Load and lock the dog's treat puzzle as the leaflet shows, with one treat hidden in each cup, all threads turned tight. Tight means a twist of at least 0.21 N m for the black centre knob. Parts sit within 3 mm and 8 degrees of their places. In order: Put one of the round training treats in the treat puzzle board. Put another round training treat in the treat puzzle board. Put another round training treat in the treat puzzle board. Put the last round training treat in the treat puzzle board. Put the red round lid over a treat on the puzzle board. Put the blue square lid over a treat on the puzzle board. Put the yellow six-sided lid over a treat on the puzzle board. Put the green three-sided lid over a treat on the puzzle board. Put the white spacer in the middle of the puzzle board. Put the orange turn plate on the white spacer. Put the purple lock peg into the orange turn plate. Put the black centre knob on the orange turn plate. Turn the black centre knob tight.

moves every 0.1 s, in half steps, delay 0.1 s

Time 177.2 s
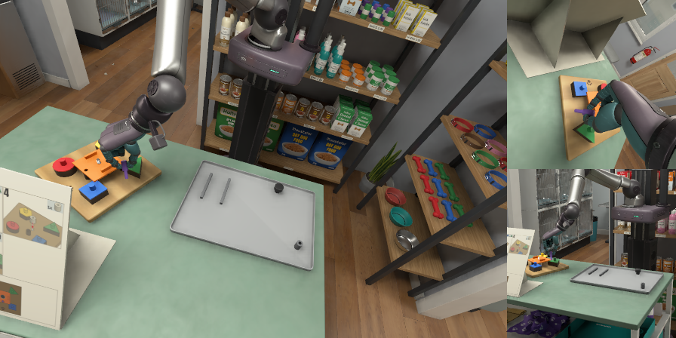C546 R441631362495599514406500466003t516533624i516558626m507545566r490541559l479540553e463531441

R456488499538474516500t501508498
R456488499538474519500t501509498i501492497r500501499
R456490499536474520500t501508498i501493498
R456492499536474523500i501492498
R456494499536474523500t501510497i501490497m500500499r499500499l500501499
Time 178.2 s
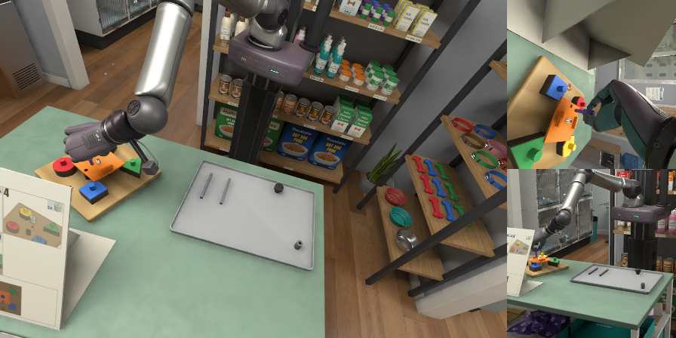C546 R420629363456574551425500434002t516534624i516558626m507545563r490543556l478541552e470539430

R481532502t501506498i501494498m500500501r500500501
R491526502m500500502l500500501
Rm500500502r500499502l500499502
Rm500500502
hold
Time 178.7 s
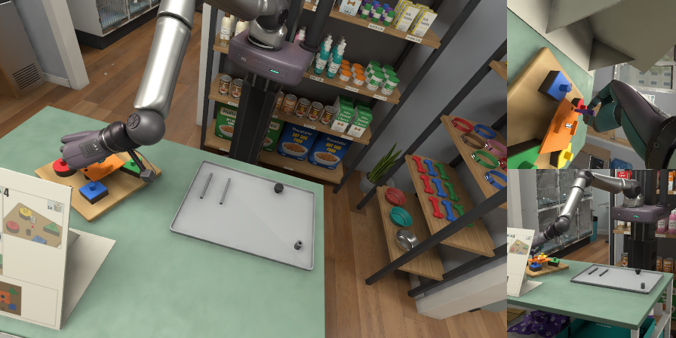C546 R418634363451571551427500432003t516533624i516558626m507545566r490542558l478541553e470543429

hold
R500500500
R499502498
R499506498
R500506500
hold
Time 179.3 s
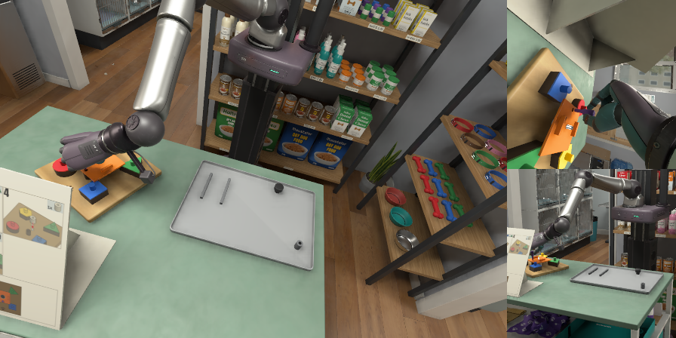C546 R417635362451571551427500432003t516533624i516558626m507545566r490542558l478540553e470544428

hold
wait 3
R500502503
R500504503
R500506503
R501506502
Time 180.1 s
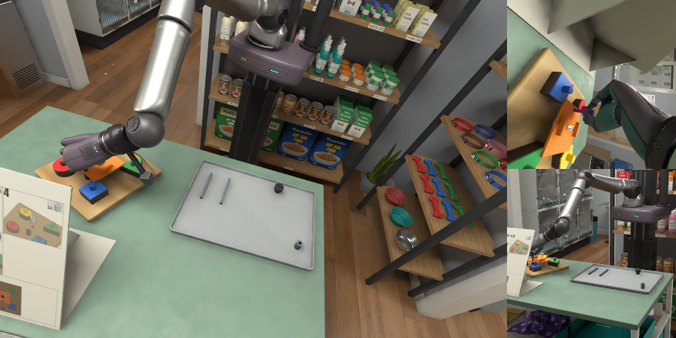C546 R417635362451571551427500432003t516533624i516558626m507545566r490542558l478540553e470545428

hold
hold
hold
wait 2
R502502503
R502506503
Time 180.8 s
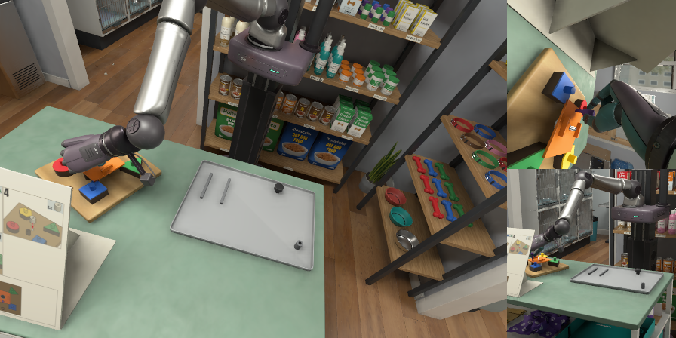C546 R417636362451571551427500432003t516533624i516558626m507545566r490542558l478540553e470545428

R501508502
R500508503
hold
hold
R501500502
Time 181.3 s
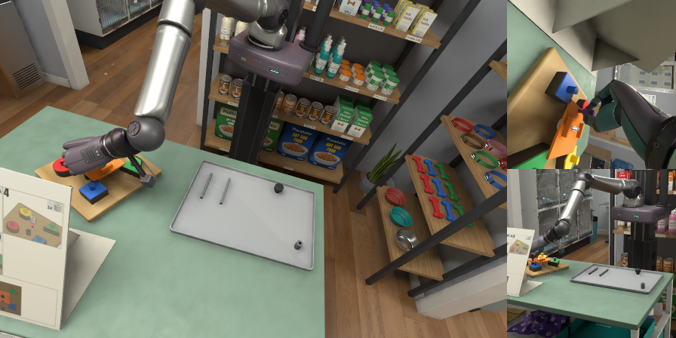C546 R417638362451571551427500432003t516533624i516558626m507545566r490542558l478540553e470546427

hold
hold
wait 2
R501502502
R500506503
R500510503
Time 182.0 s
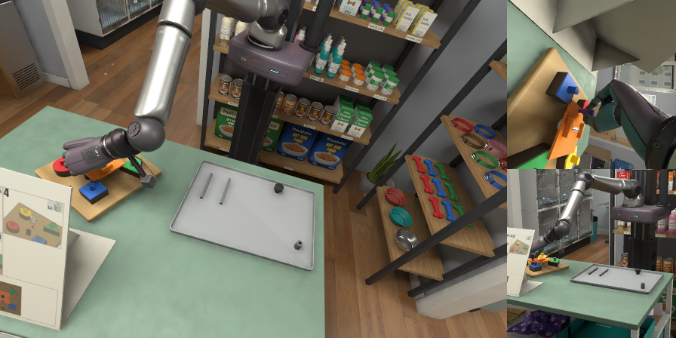C546 R417639362451571551427500432003t516533624i516558626m507545566r490542558l478540553e470547427

R500510503
R501510502
hold
R501504502
hold
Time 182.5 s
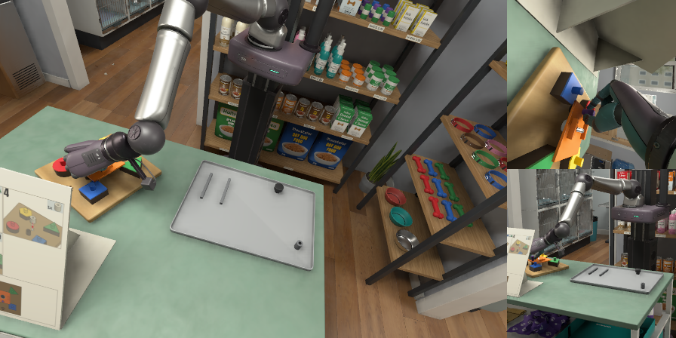C546 R417641362452571551427500432003t516533624i516558626m507545566r490542558l478540553e470548427

hold
hold
R501496502t501505499i501495499r500500501
Rt500502500i500498500r500500501
R501494502t500499500i500501500r500500499
R501492502t500497500i500503500r500500499
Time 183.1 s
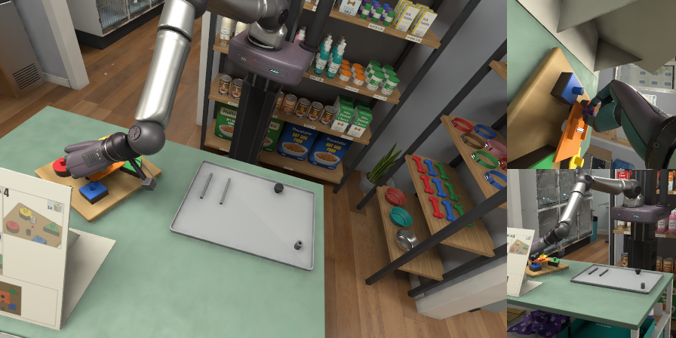C546 R417641362451571551427499432004t516533624i516559626m507545566r490542559l478540553e470548427

R502478503t500495499i499505499
R507464505t499491500i499511499m500500502r500499503l501499502
R528452506498502497500t499494500i499508499r500499505l501499504e495462517
R554450511494502492500m500498505
R585458515489504489500r500499504l500500504
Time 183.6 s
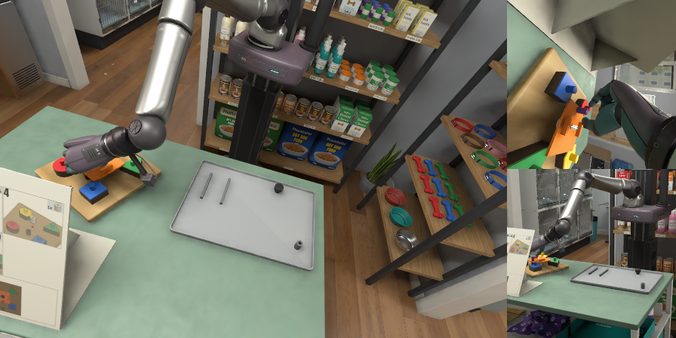C546 R420635362452572551427500432017t515525624i515569625m507544568r490541562l479539556e470542429

R609470519486504486500m499499504r500500502l500500502
R627486522483506485500r500500502
R634494522483506485500m500501502l500500501
R637502522483506485500
R637504522485506484500i500499500
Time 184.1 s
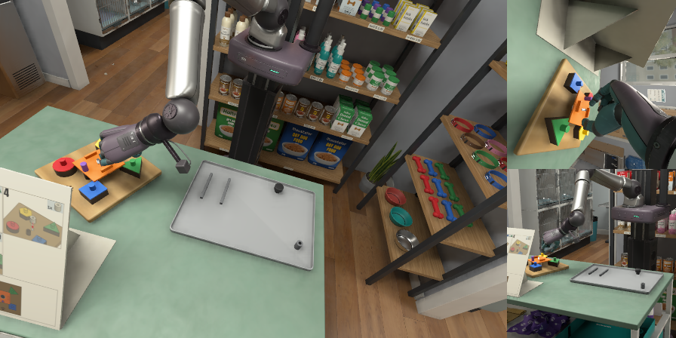C546 R441631366460580544425499434017t515524624i515570625m506543573r490540565l478539559e471532432

R635506523485508484500
R635506523483508485500e517486492
R637506525483506485500e517492489
R635506523483506485500
R634506525483506485500
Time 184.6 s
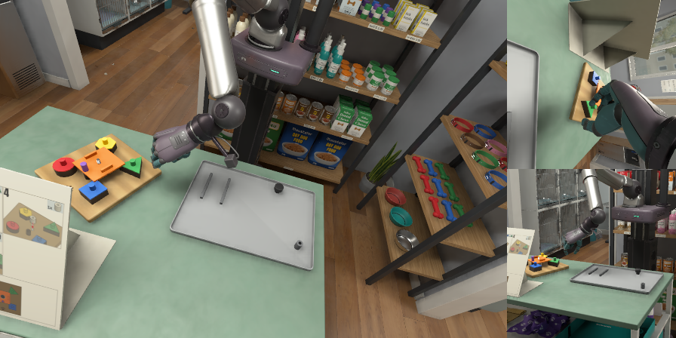C546 R471632369471589535422500437017t515524624i515569625m507543574r490540566l478539560e475527431

R635508523483506485500
R635508523482506486500
R637508525482506486500
R635508526482506486500e535512470
R635508526483506485500
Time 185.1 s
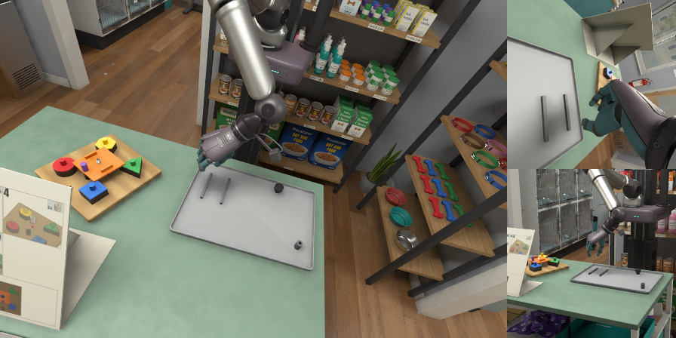C546 R500634373481595524419499441017t515524624i515569625m507543574r490540566l478539560e482526426

R634508525483506485500
R635506523482506486500
R633508523482506486500
R628510524482506486500e559528462
R613514524482506486500
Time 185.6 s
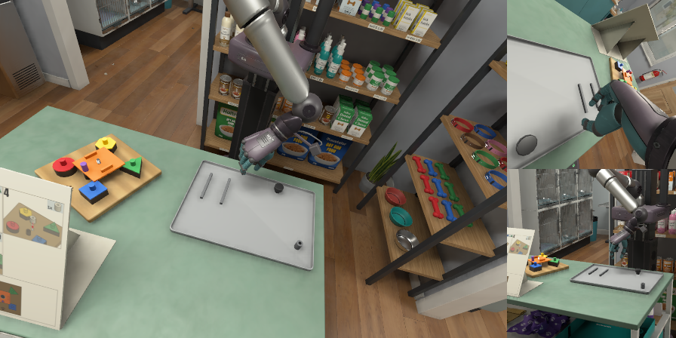C546 R529636378492599512417500444017t515524624i515569625m507543574r490540566l478539560e492530418

R597516520483506488500
R574520516487504490500
R551522510491502495500
R529518508
hold
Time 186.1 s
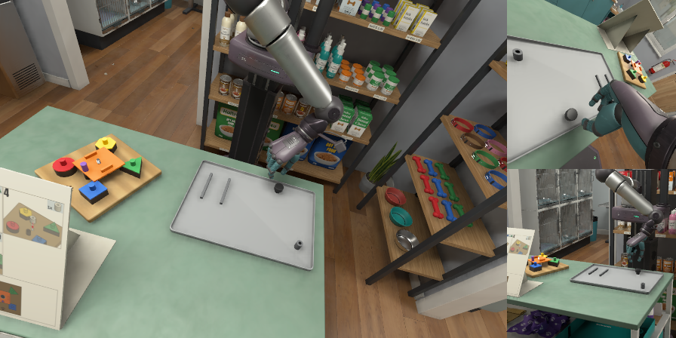C546 R549640381500600501415500447017t515524624i515569625m507543574r490540566l478539560e503535412

hold
hold
hold
R502512496t500494500i500506500
R504524489
R507534487
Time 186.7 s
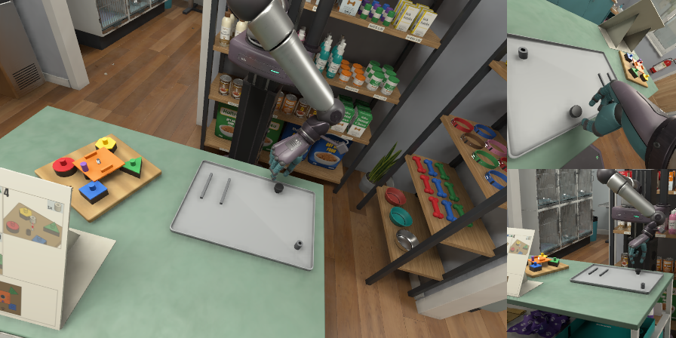C546 R551642381500600500415500447019t515523624i515570625m507544574r490540566l478539560e505537411

R507536487
R504534492499500498500
R503530495
R500522497
R500518500
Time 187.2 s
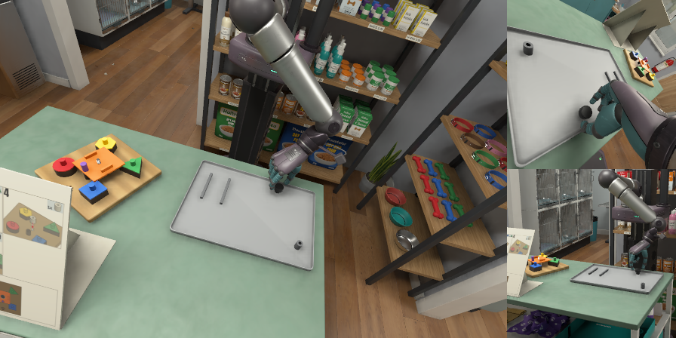C546 R552649378500600500415500447026t515518624i515575625m507544574r490540566l478539560e507542409

hold
hold
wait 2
Rt500505500i500496500
hold
Rt500505500i500495500
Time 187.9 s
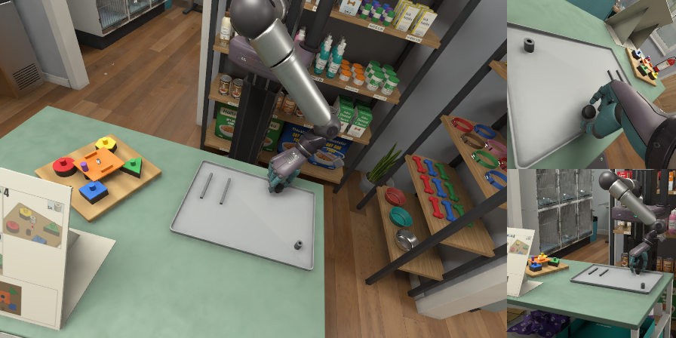C546 R553652377501600500415500447025t515519624i515574625m507544574r490540566l478539560e508544408

Rt500504500i500496500
Rt500504500i500496500
Rt500504500i500496500
Rt500504500i500495500
Rt500502500i500498500
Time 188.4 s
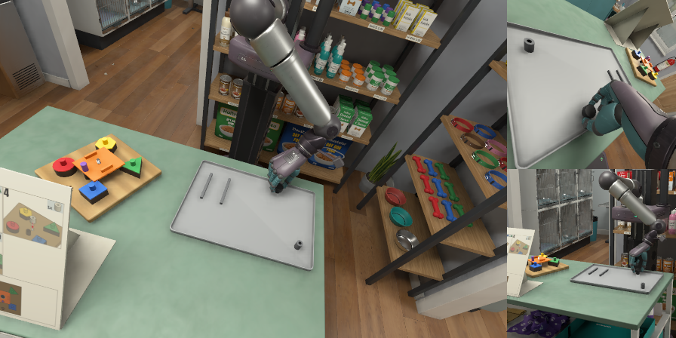C546 R553652377501600500415500447015t515526625i515568626m507544574r490540566l478539560e508544408

Rt500506498i501494498m500500499r500500499l501500499
Rt501510497i502490497m500500497r500500497l501500497
R500492503t501511497i502489497
R500482503m500500497r500500497l501500497e494496502
R494466502500502500500m500500497r500500497
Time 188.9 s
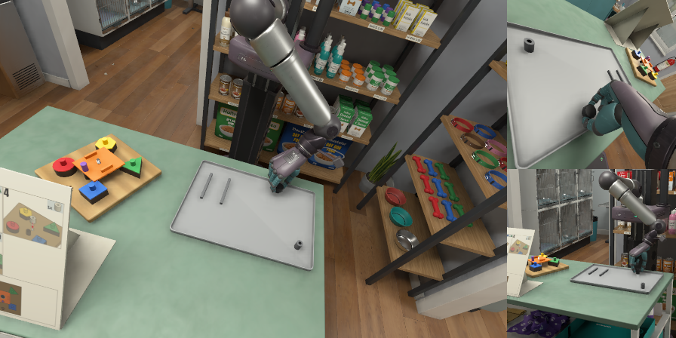C546 R553652377501600500415500447013t515527624i516567625m507544571r490540563l479539557e508544408

R487452503500506500500m500500497l501500498
R470442501500512500500m500500497r500500497l500500498
R452438500500516500500
R425440498500520500500m500500497r500501497l500500498
R402446498500522500500
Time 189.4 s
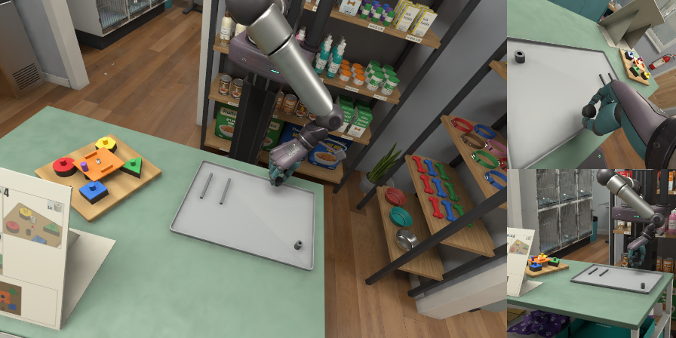C546 R547641377501600500411500453013t515527624i516567625m507544567r490540559l479539554e501536412

R384456497500524500500m500500497l500501498e422462546
R374466498500524500500e420468550
R368476497500524500500m500501498r499501499l500501499e422474553
R366482498501524502500e430476553
R365488497501524502500e434482552
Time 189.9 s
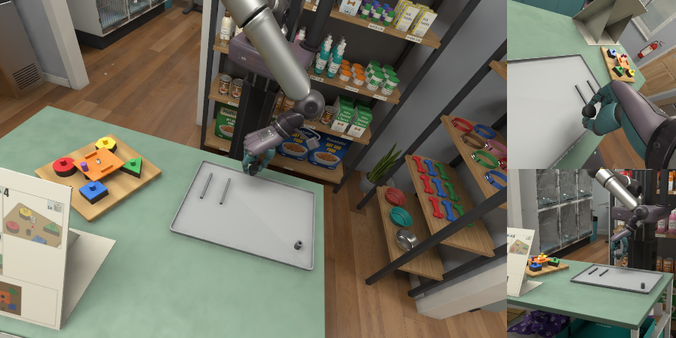C546 R525634376501600500405501468013t515527624i516567625m507544563r490541557l478540552e488529421

R365492497500524500500r500501499l500501499e438488551
R362494496500524500500e441492551
R365494497500524500500e447492549
R365494497498524501500e450496547
R365494497498524501500
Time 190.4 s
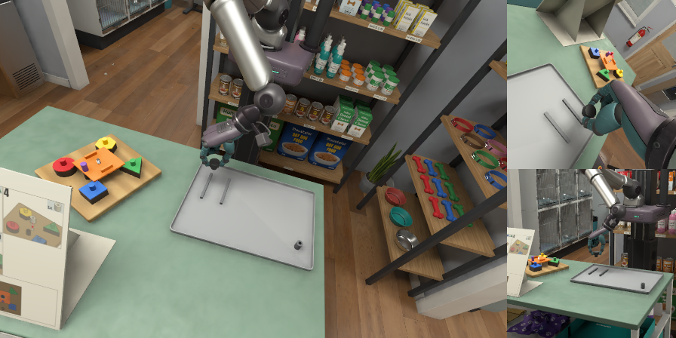C546 R497632375501600500401501485013t515527624i516567625m507545562r490542556l478542551e475526432

R365494497498524501500
R365494497500524500500
R365494497500524500500
R365494497500524500500
R365494497498524501500e469522525
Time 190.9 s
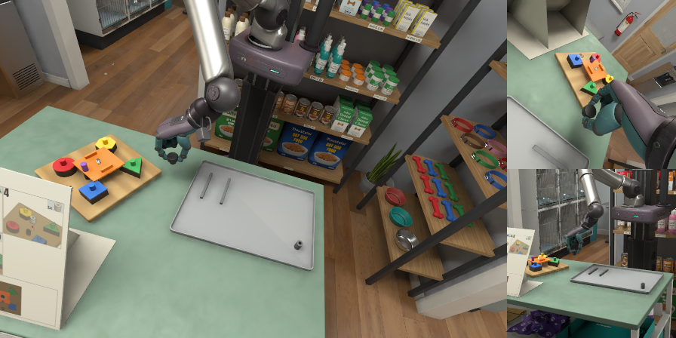C546 R465631374501600500400501504013t515527624i516567625m507545562r490542556l478542551e465527442

R367494495498524501500e470528521
R367496495500524503500
R371498497501524502500
R381500497500522500500
R395502499500522500500
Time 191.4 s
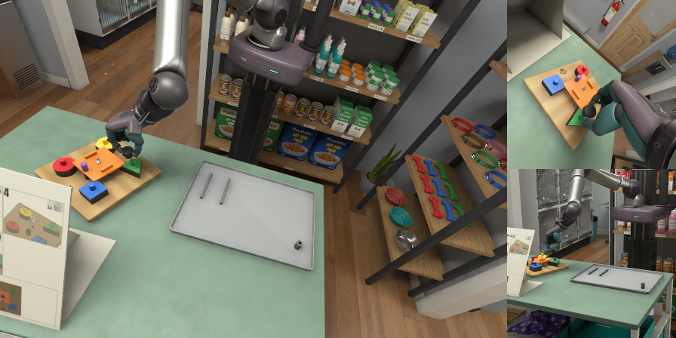C546 R440630372500600500402500520013t515527624i516567625m507545562r490542556l478542551e460532444

R415508498498518501500
R439516500498514501500
R462516500
hold
hold
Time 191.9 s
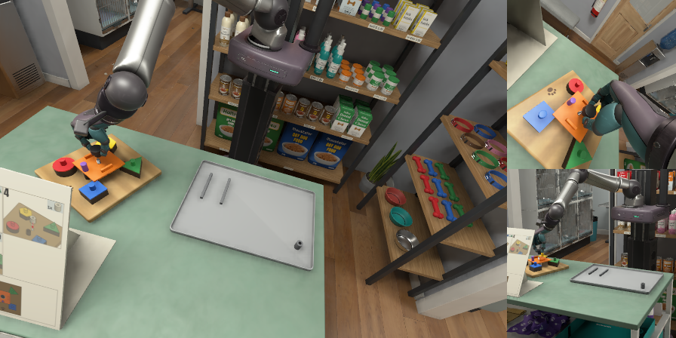C546 R422633372501600500405501532013t515527624i516567625m507545562r490542556l478542551e458539443

Rt502510498r500501500
hold
hold
hold
hold
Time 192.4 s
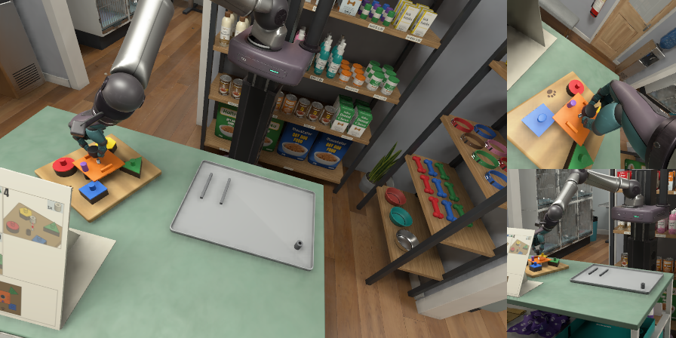C546 R421633372500600500405500532013t517527624i516567625m507545562r490543556l478542551e458539443

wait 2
R503500500
R506506501
R506510501
R506512501
R503512500
R501512502
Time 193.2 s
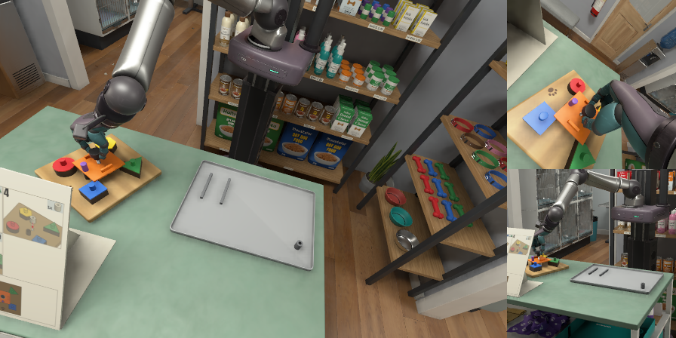C546 R422635372500600500405500532013t517527624i516567625m507545562r490543556l478542551e458540443

R501512502
R501512502
R501512502
R501512502
hold
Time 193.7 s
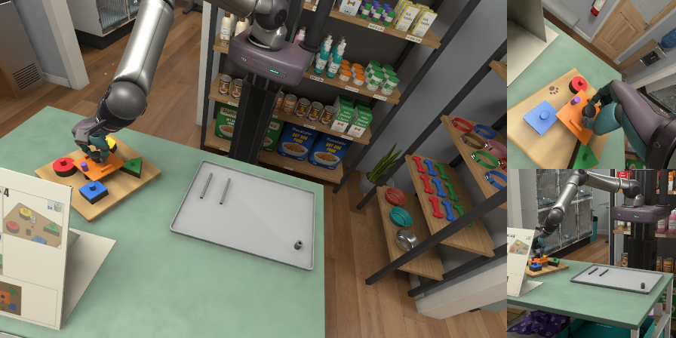C546 R422638371500600500405500532013t517527624i516567625m507545562r490543556l478542551e458542442

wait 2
Rt500508498i501492498
Rt500501499i500499499m500500501r500500501l500500501
Rt500495500i500505500m500500502r500499502l500499502
Rt498496500i503504500m500500503r500499503
Rt492498500i509501500m500500503l501499502
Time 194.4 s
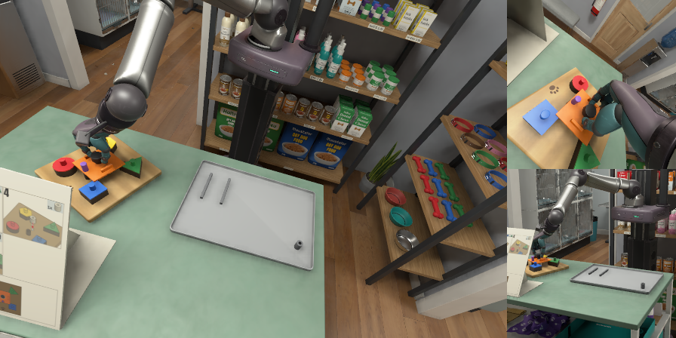C546 R422639371500600499405500532017t516525624i516570625m507545564r490543557l478541552e458543442

Rt486503500i514496500r500500502
Rt485507500i514493500m500500502l501500501
Rt490508500i508493500r500500501l500500501
Rt499509500i501492499r500500501l500500501
Rt505510500i495491499m500500501
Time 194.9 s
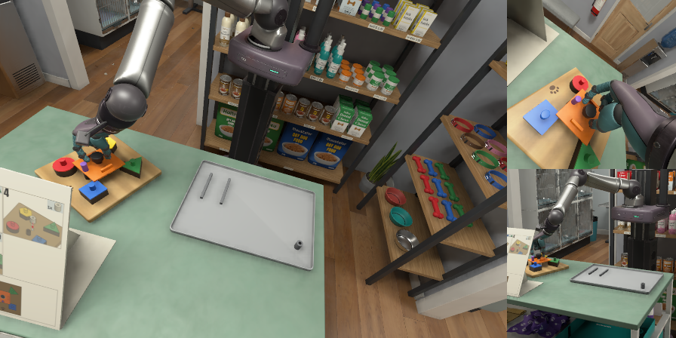C546 R422639371500600500405500532007t499532624i533562625m507545567r490542560l478540554e458543442

Rt507509499i494491498r500500501
Rt508505500i496494499l500500501
Ri496495498m500500501
Rt509504499i494496498
Rt510504499i493496498
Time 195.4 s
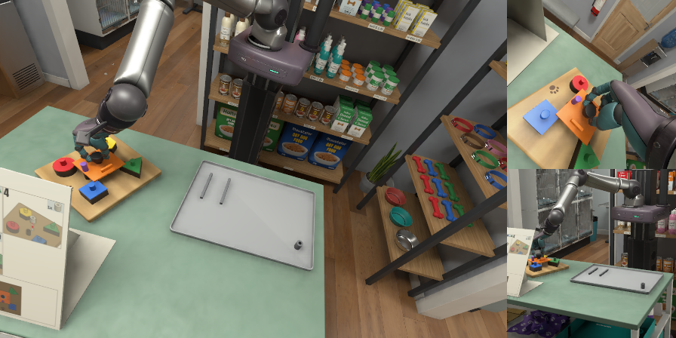C546 R422639371500600500405500532006t503532625i529562625m507545569r490542561l478540555e458543442

Rt511504498i492496498
Rt512505498i493495498r500500501
Rt511507498i493494498
Rt510508498i495493498
Ri497492498
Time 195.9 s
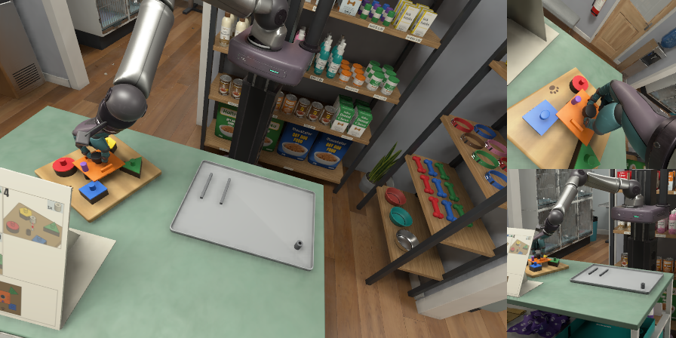C546 R422639372500600500405500532013t513528625i518566625m507545569r490542562l478540555e458543442

Rt504499500i498502500
Rt502496500i498505500
Rt500496500i499505500
Rt494497500i505502500
Rt487501500i513498500
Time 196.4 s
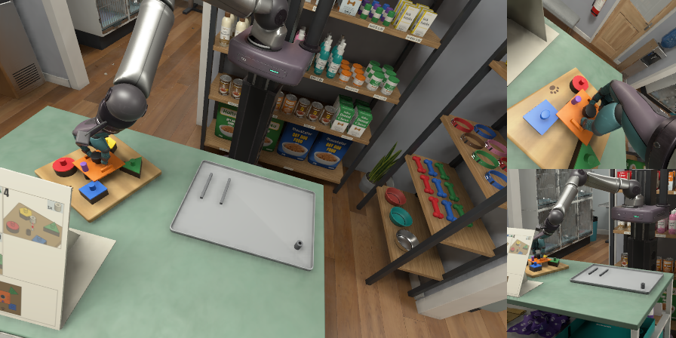C546 R422639371500600499405500532019t517524625i515571625m507545569r490542562l478540555e458543442

Rt483506500i517494500
Rt487509499i513492499
Rt495509499i504492499
Rt503509499i497491498
Rt507509499i494491498
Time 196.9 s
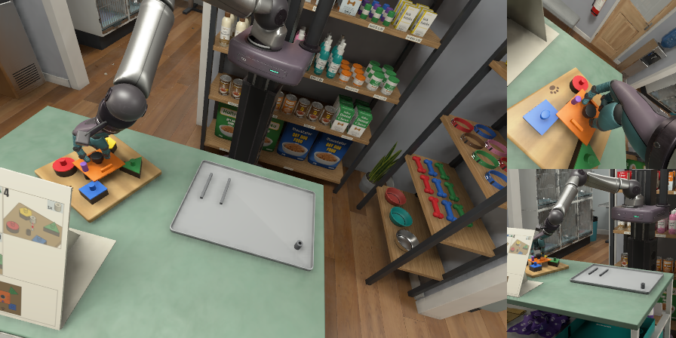C546 R422639371500600500405500532005t500533624i532561624m507545569r490542562l478540555e458543442

Rt507506500i495494499
Rt507505500
Rt508504499i495495498
Rt510504499i494496498
Rt511504499i493496498
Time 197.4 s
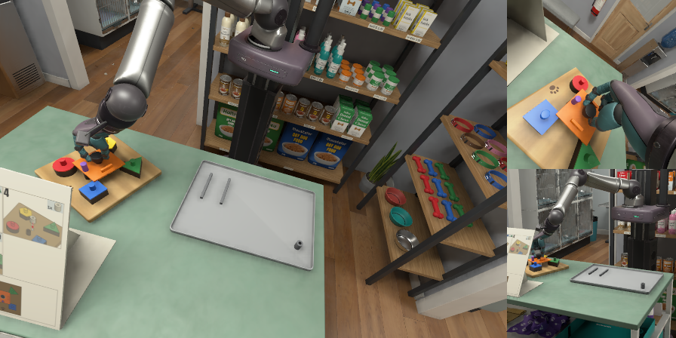C546 R422639371500600500405500532006t503532624i528562625m507545569r490542562l478540555e458543442

Rt511505499i492495498
Rt511506498i492494498
Rt511508498i494493498
Ri496492498
Rt505500500i497501500
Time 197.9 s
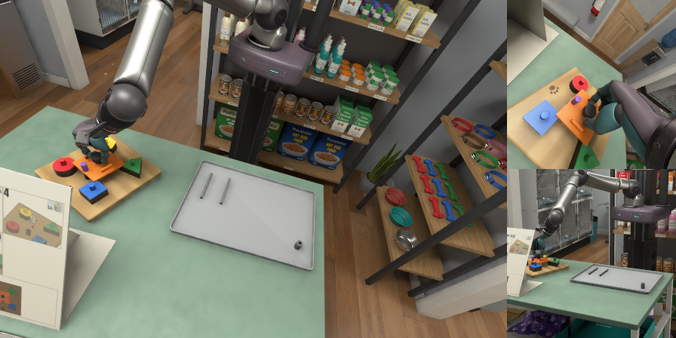C546 R422639372500600500405500532013t515527625i516566625m507545569r490542562l478540555e458543442

Rt503497500i498503500
Rt502496499i499504499
Rt497497499i503503499
Rt489499500i510500500
Rt483504500i515496500
